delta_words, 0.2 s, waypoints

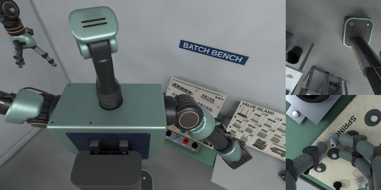R 448 1050 495, 0 100 0, -29 0 96, 15, tips 0 -17 145, 12 16 147, -12 15 146. L -481 436 575, 0 100 0, 100 0 0, 126, tips 0 75 145, 12 -74 147, -12 -74 147. Base. Camera 1882, 1 75 66, 100 -1 0

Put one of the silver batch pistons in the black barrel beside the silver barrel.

R right 0 tipaway 0 close 2t500503500i500497500m500498500 L right 0 B500500500
